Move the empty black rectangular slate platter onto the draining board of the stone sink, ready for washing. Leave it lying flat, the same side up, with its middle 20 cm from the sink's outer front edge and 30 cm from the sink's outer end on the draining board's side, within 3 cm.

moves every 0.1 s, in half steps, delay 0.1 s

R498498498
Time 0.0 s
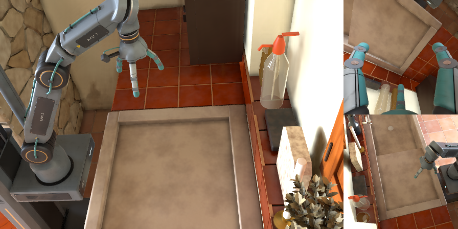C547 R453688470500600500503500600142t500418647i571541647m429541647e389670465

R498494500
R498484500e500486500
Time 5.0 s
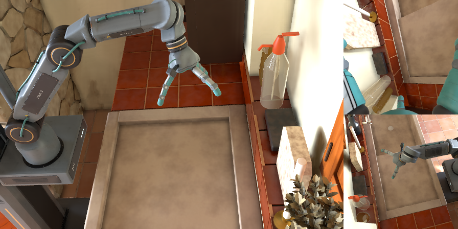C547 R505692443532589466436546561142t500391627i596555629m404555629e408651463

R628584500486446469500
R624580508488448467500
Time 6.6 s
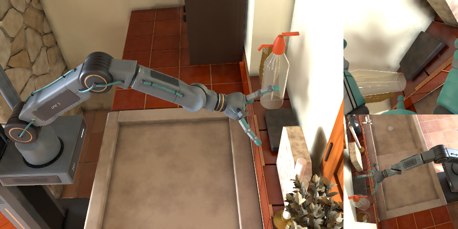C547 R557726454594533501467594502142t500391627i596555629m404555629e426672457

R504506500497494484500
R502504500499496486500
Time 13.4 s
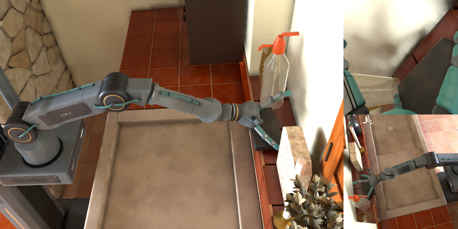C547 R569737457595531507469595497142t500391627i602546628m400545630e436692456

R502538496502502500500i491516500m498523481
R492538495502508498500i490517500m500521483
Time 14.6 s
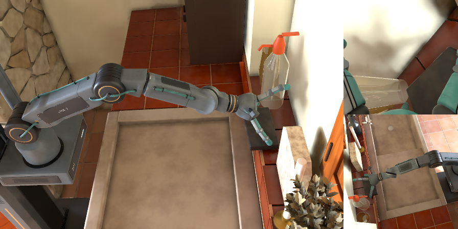C547 R567727456595531500469595500142t500391627i587571626m403573617e433684458

Ri508486502m502486511
Rm501489507
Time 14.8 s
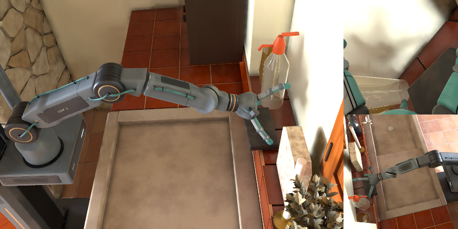C547 R567727456595531500469595500142t500391627i592559629m407560629e433684458

Ri505494500m498493502
R476500500500500498500t500512510i490490508m509490507
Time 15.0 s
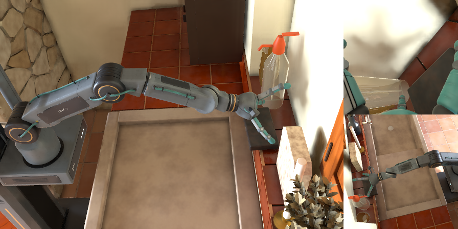C547 R567727456595531500469595500142t500391627i595556629m407555632e433684458

R436504502500500496500i489492508
R398506501500500494500t500511509
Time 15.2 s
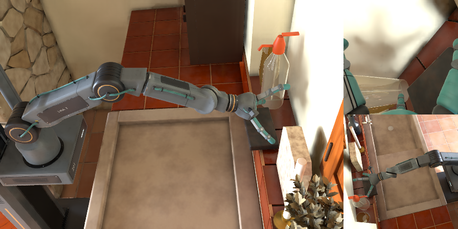C547 R564727456595530500470595500142t500399634i587551635m414550637e431680458

R376508502501502492500t500512509i491495507m505497503
R376514502499502492500t500511508i491494508m511493508
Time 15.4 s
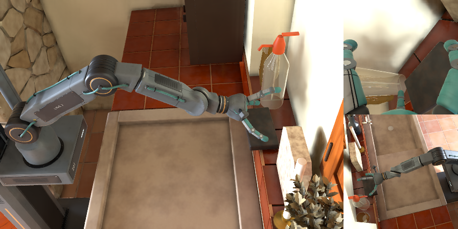C547 R552728456596527500473596500142t500407640i582548638m417548638e426671458

R386522503499500492500t500512508i491494508m510494508
R406534502499500490500t500511505i489494507m511494507
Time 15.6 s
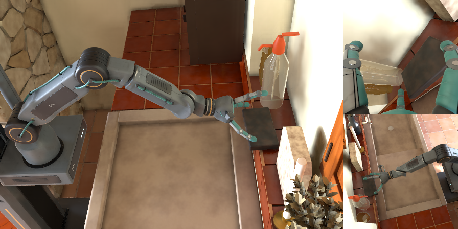C547 R542730456597525500475597500142t500414645i577544643m424544644e421665459

R428548501501500486500t500510503i488493504m510494504
R454562501501500484500t500508501i488493502m511494502
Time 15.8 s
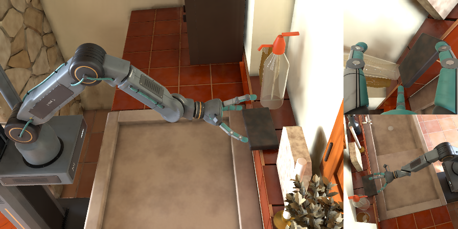C547 R538733456598522499478598500142t500419646i571541646m428542646e420664458

R474574500501500482500i490494501m510494501
R488582499499500482500t500503500i490494500m510494500
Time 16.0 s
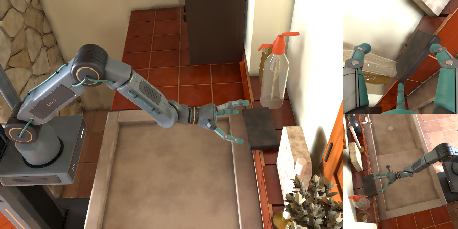C547 R535738457598517500483598500134t500423647i564537647m436537647e423667458

R494588500499500480500t500504500i490494500m510494500
R496574500499500482500t500509500i490494500m510494500
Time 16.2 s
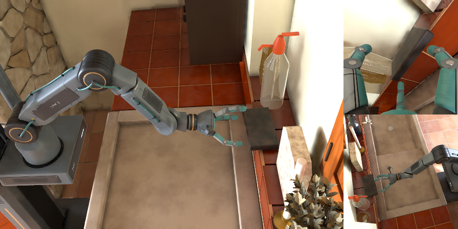C547 R535747457599511499489599500120t500426647i556532647m443533647e427673458

R498546500t500510500i490494500m510494500
Rt500510500i490494500m510494500
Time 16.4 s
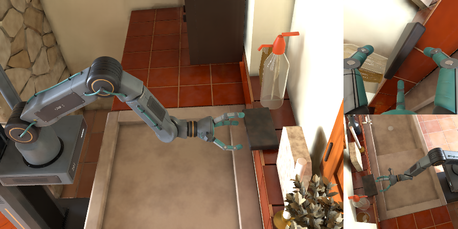C547 R535751457600508499492600500110t500432647i552530647m447530647e430679458

Rt500508500i490494500m510494500
Rt500508500i490494500m510494500
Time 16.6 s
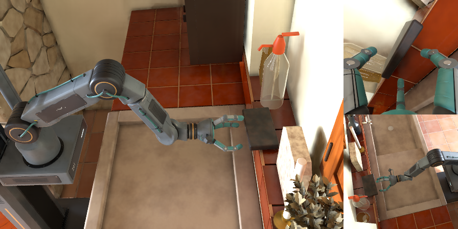C547 R535751457600507499493600500097t500437647i546526647m453527647e431680458

Rt500509500i490494500m510494500
Rt500509500i496498500m504498500
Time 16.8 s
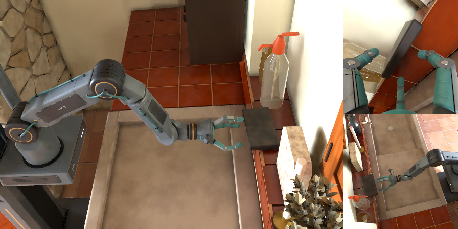C547 R535752457600507499493600500085t500442647i541523647m459524647e431680458

Rt500510500i496498500m504498500
Rt500509500i497499500m503498500
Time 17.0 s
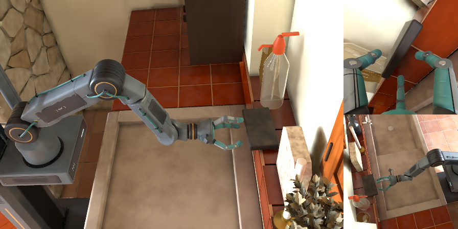C547 R535752457600507499493600500078t500448647i538522647m461522647e431680458

Rt500511500
Rt500504500i493496499m507496499
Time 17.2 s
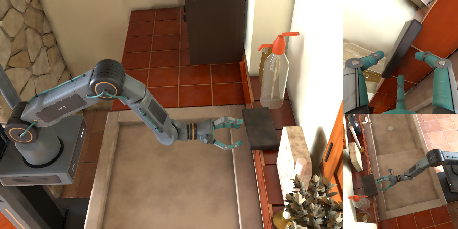C547 R535751457600507499493600500070t500456647i536521647m463521647e431680458

Ri499499500m501499500
R508498499t500505499i494496499m506497499
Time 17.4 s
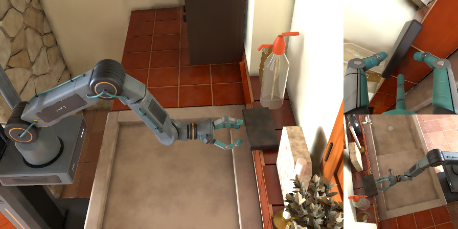C547 R535751457600507499493600500065t500456647i533519646m466519646e431680458

R522498499t500503499i502501500m498501500
R536498498t500502500
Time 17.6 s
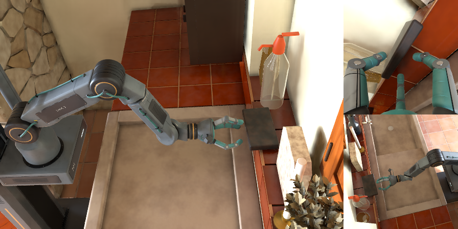C547 R537752456600507499493600500062t500459646i533519646m467519646e431681458

R542498499t500501500i500500501m500500501
R544498499t500511500i490494500m510494500
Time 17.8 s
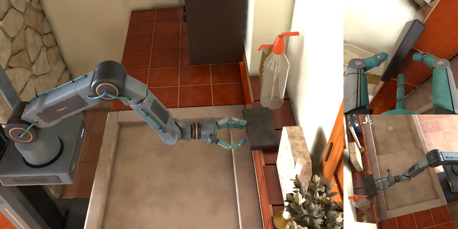C547 R540751456600507499493600500065t500459646i534520646m465520646e432682458

R544498499i490494500m510494500
R534498500t500512500i489494500m511494500
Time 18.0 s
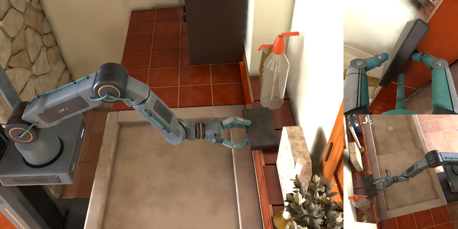C547 R544751456600507499493600500049t500467646i527516647m472516647e433685458

R518498499t500511500i490494500m510494500
Rt500511500i491495500m510495500
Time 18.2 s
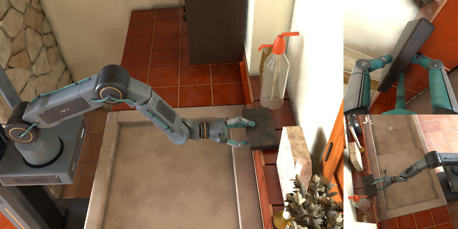C547 R546751457600507499493600500038t500471647i523513647m477513647e434686458

Rt500502499i497498498m503498498
R500498500t500511494i488492492m512492492
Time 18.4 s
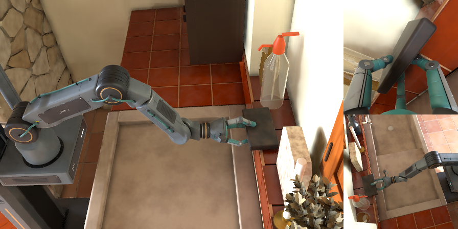C547 R546751457600507499493600500034t500473648i520513647m480513647e434686458

Rt500519490i479485485m520486486
Rt500523489i478484485m521485486
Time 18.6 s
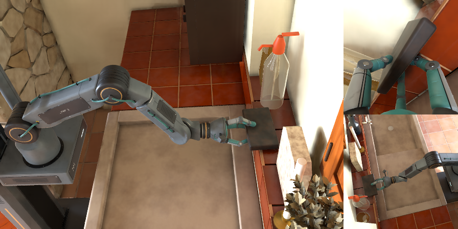C547 R547751457600507499493600500024t500473646i511511642m489511642e434686458

R498496500t500525489i483484489m517484489
Rt500526487i491484492m509484492
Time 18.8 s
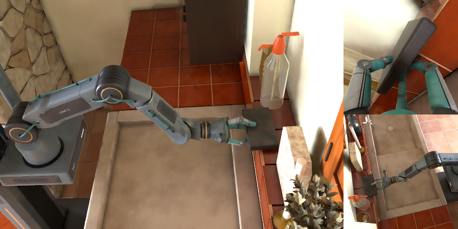C547 R547751457600507499493600500020t500473646i508511641m492511641e434686458

R496494500t500525489i493483494m506483494
R494492500t500524489i487486489m513486489
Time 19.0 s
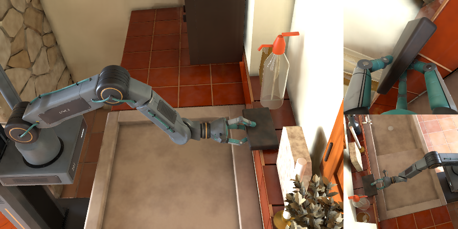C547 R546751457600507499493600500020t500473646i508511642m492511642e434686458

R490488499
R482478499
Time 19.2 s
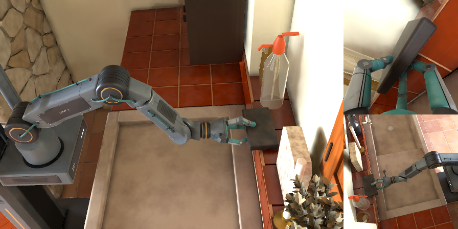C547 R546751457600507499493600500020t500474646i506512641m493512641e434686458

R472464500
R456458501
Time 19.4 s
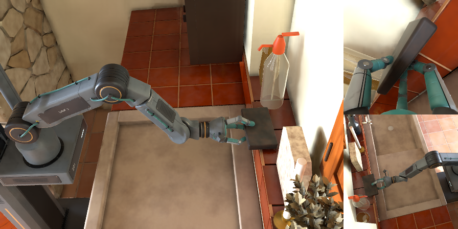C547 R543749457600507499493600500019t500474646i506512640m494512640e432683458

R438460502
R416470502500498500500
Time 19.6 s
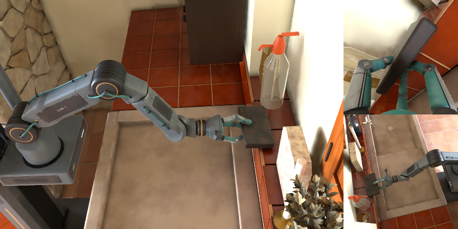C547 R540746457600507499493600500019t500474646i505512640m494512640e430678458

R398480501
R386490499500492500500
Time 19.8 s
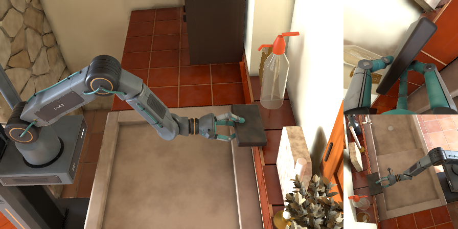C547 R532745457600508500492600500019t500474646i505512640m494512640e427673458

R378502496498484502500
R374516492496474506500
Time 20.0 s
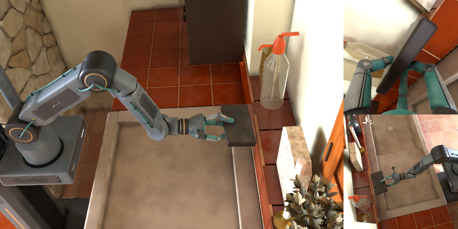C547 R522745457600509503491600499019t500474646i505512640m494512640e424669457

R371526487495464508500
R369534483495458510500
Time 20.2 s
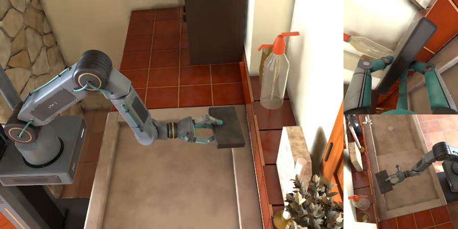C547 R509748456598513515488599496019t500474646i505512640m494512640e422666452

R367538481495454510500
R367542481493452512500
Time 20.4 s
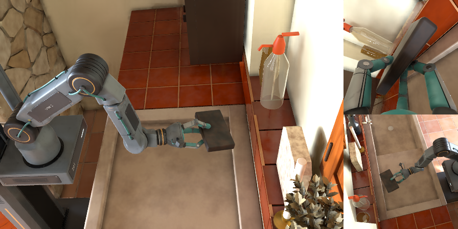C547 R500751455596515524486599493019t500474646i505512640m494512640e420665444

R367540483493450512500i490484491m511485491
R367540483493450512500
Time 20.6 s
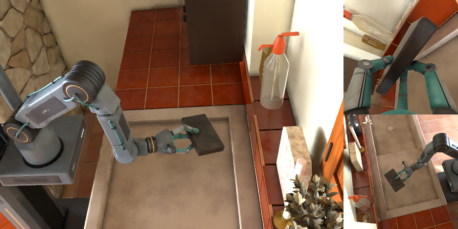C547 R489755454591520536483598489019t500474646i505512640m494512640e418665436

R367542483495452512500
R367542483495452512500
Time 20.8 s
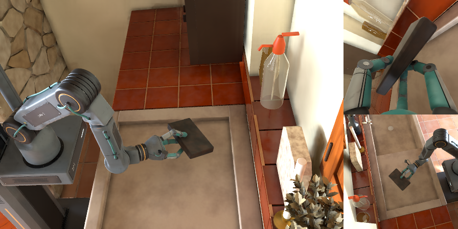C547 R475760453583525551481597483019t500474646i505512640m494512640e415666428

R369542483495452512500
R369542483493450512500
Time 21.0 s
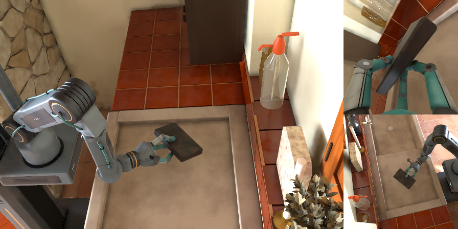C547 R467763452576527559481596480019t500474646i505512640m494512640e412667420

R369542483493452512500
R373544484493452512500
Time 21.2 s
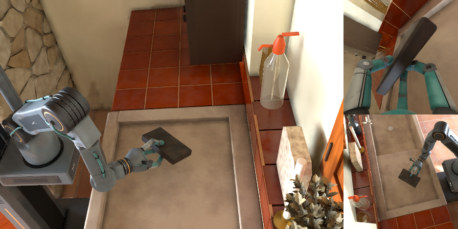C547 R456766451566531568480595475019t500474646i505512640m494512640e408668413

R377546484495454512500
R403554488495462510500
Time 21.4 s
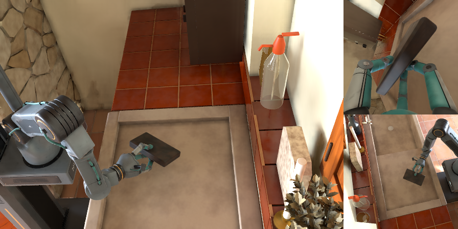C547 R443772449553536577481593470019t500474646i505512640m494512640e405670407

R434566492498476506500
R466560498498488504500
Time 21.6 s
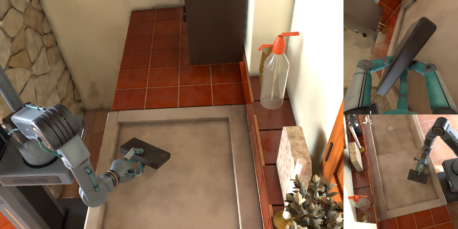C547 R438777449548537580481593468019t500474646i505512640m494512640e404674403

R486538501500494502500
R494514500
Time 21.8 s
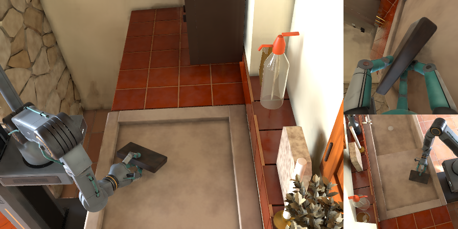C547 R437780449547538580481593467019t500474646i505512640m494512640e406678401

hold
hold
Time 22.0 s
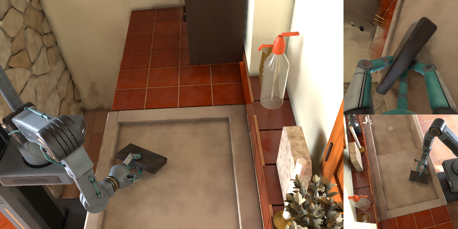C547 R437781449546538580481592467019t500474646i505512640m494512640e406679401

R498496500
hold
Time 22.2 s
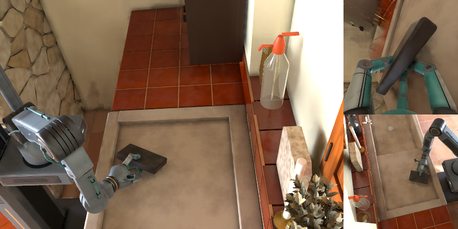C547 R437781449546538580481592467019t500474646i505512640m494512640e406679401

hold
R500496500502500498500
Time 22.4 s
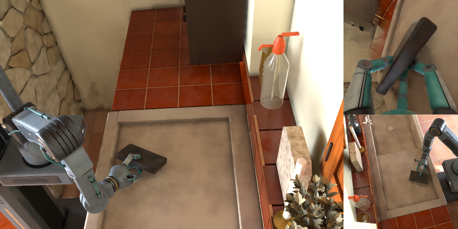C547 R437781449546538580481592467019t500474646i505512640m494512640e406679401

R500496502
hold
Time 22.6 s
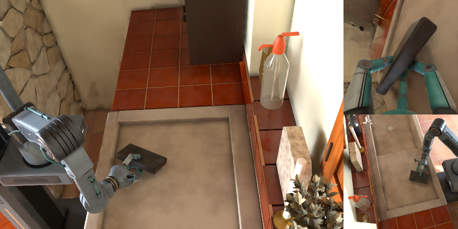C547 R437781449546538580481593467019t500474646i505512640m494512640e406679400

hold
hold
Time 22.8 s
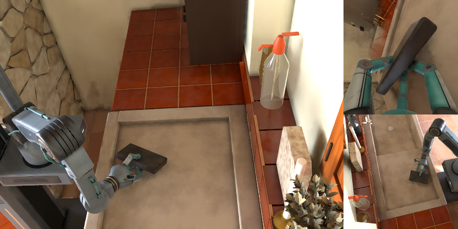C547 R437781449546538580481593467019t500474646i505512640m494512640e406679401

R498498500
R498512500
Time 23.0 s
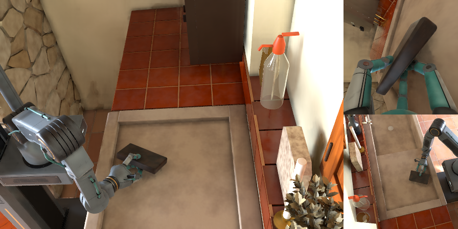C547 R437781449546538580481593468019t500474646i505512640m494512640e406679401

R498524500
R498534500
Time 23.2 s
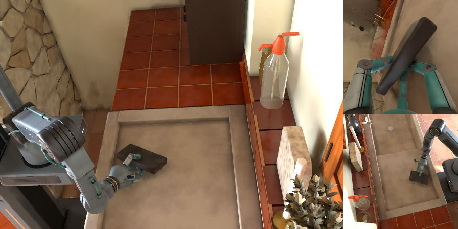C547 R437784449546537580481593468019t500474646i505512640m494512640e407681400

R498534500
R498528500
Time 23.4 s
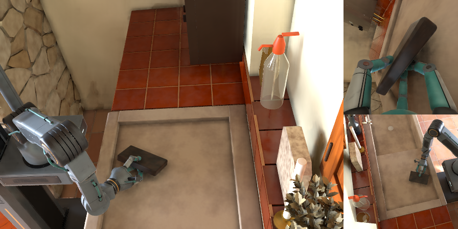C547 R437786449546537581481593468019t500474646i505512640m494512640e408684399

R500524500500500500500t500518492i491491493m508488493
R500516500t500506498i497496498m503496498
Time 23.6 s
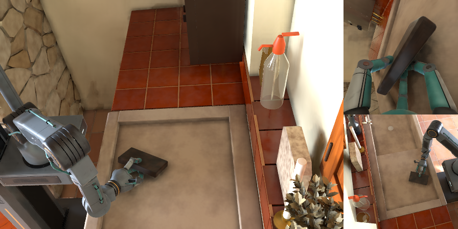C547 R437789449546537581481593468019t500474646i506512641m494512641e408687398

Rt500499500i501501500m499500500
R500504498t500496500i502501500m497501500
